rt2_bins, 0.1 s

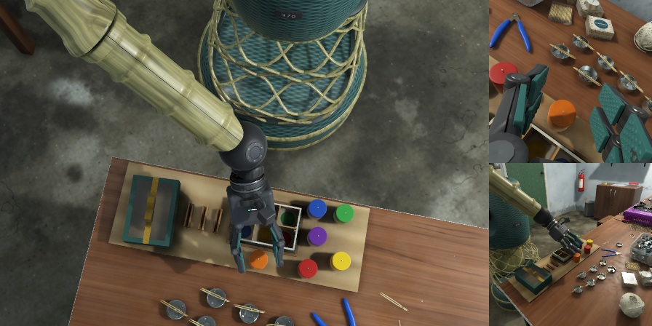R 718 16 95, 74 26 -63, 33 -95 0, 60. Camera 823 3 1236, -24 -4 -97, -16 99 0

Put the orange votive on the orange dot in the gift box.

0 130 129 126 128 128 128 144
